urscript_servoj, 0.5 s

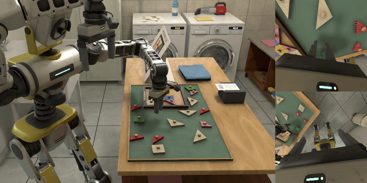R joints 150 14 -108 82 -33 99 -117, 340 -33 438, 0 0 -100, 0 -100 0, 110. L joints 57 76 -63 119 -100 89 -139, 358 329 73, 0 0 -100, -2 -100 0, 25. Torso joints 398. Base. Camera 876 -600 743, -50 72 -48, 83 56 -1
servoj([2.6240, 0.2514, -1.8923, 1.4309, -0.5771, 1.7351, -2.0487]) # right
rq_move(0) # right
servoj([0.9889, 1.3201, -1.0983, 2.0855, -1.7372, 1.5595, -2.4267]) # left
rq_move(196) # left
set_torso([0.398])
set_base([0.000, 0.000, 0.0000])

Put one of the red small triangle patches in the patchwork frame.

servoj([2.6242, 0.2512, -1.8919, 1.4285, -0.5763, 1.7370, -2.0494]) # right
servoj([1.1249, 0.9135, -1.1866, 1.9210, -1.8140, 1.6869, -2.5878]) # left
set_base([0.000, 0.000, 0.0001])
